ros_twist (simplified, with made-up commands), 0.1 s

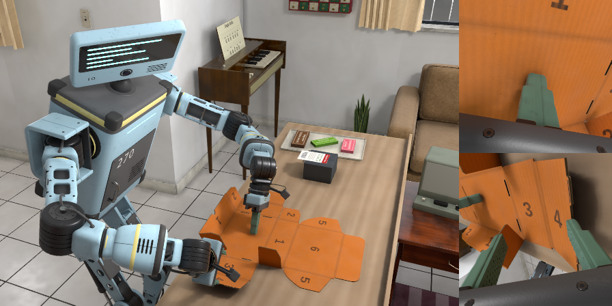R 533 -270 77, -3 68 -73, 4 -73 -68, 70. L 543 -9 16, 1 -43 -90, 0 -90 43, 0. Base. Camera 942 -1134 935, -35 81 -47, 92 38 -2

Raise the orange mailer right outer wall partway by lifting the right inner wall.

right_twist: {linear: {x: 0.001, y: -0.072, z: -0.092}, angular: {x: 0.39, y: -0.03, z: 0.00}}
right_gripper: {position: 0.070}
left_twist: {linear: {x: 0.000, y: 0.000, z: 0.000}, angular: {x: 0.00, y: 0.00, z: 0.00}}
left_gripper: {position: 0.000}
cmd_vel: {linear: {x: 0.000, y: 0.000}, angular: {z: 0.00}}
